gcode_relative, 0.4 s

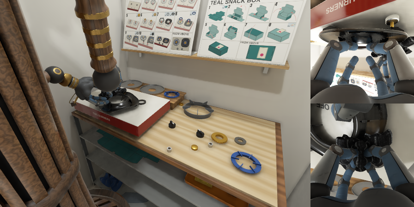R 556 -68 961, -6 -5 -100, 83 55 -8, 16, tips 0 -21 176, 18 -2 175, -4 14 173, -21 -4 177. L 419 -83 967, 50 -61 -61, 27 78 -56, 39, tips 0 29 178, 30 0 179, 0 -30 179, -29 0 179. Base. Camera -374 -473 1362, 88 11 -47, 12 -99 -1

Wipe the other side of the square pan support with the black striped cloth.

T1 G91 G1 X-15.2 Y20.7 Z-2.3 A0.0 B0.0 C0.0 S1.5
T2 G91 G1 X0.0 Y0.0 Z0.0 A0.0 B0.0 C0.0 S47.1
